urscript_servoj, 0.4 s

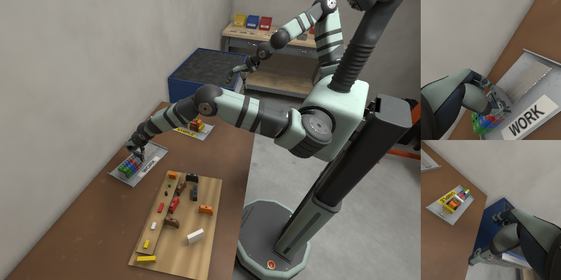R joints 150 19 54 123 55 -4 8, 460 -87 278, 0 0 -100, 100 0 0, 81, tips 13 -10 103, 18 89 104, 3 89 105, -11 90 102. L joints 109 20 -6 61 -6 -10 -10, 663 398 65, 0 1 -100, -99 -15 0, 24, tips 13 -14 105, 12 -63 105, 5 -38 53, -9 -35 47. Torso joints 780. Base. Camera 72 726 718, 40 -62 -68, -82 -58 5
servoj([2.6203, 0.3299, 0.9418, 2.1453, 0.9637, -0.0721, 0.1439]) # right
rq_move(0) # right
set_thumb([0.013, -0.010, 0.103]) # right
set_index([0.018, 0.089, 0.104]) # right
set_middle([0.003, 0.089, 0.105]) # right
set_ring([-0.011, 0.090, 0.102]) # right
servoj([1.8994, 0.3569, -0.0977, 1.0616, -0.1067, -0.1762, -0.1727]) # left
rq_move(178) # left
set_thumb([0.013, -0.014, 0.105]) # left
set_index([0.012, -0.063, 0.105]) # left
set_middle([0.005, -0.038, 0.053]) # left
set_ring([-0.009, -0.035, 0.047]) # left
set_torso([0.780])
set_base([0.000, 0.000, 0.0000])

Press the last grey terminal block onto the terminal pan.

servoj([1.8801, 0.4110, -0.0773, 1.0218, -0.1625, -0.2133, -0.1743]) # left
rq_move(228) # left
set_thumb([0.014, -0.028, 0.102]) # left
set_index([0.014, -0.050, 0.103]) # left
set_middle([0.005, -0.037, 0.054]) # left
set_ring([-0.008, -0.035, 0.048]) # left
set_base([0.000, 0.000, -0.0002])
